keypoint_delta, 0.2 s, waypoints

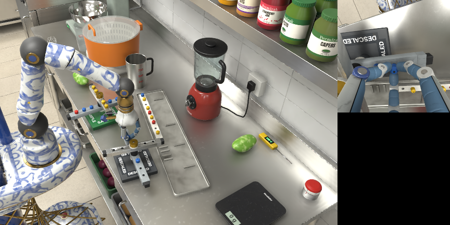R -149 1009 1016, 0 100 0, 28 0 96, 10, tips 0 -13 146, 11 7 147, -11 7 146. Base. Camera 1107, 1 65 76, 100 -2 0

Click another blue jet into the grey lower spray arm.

R500506500498500494502500506t500523486i471481477m527484480 B500500500
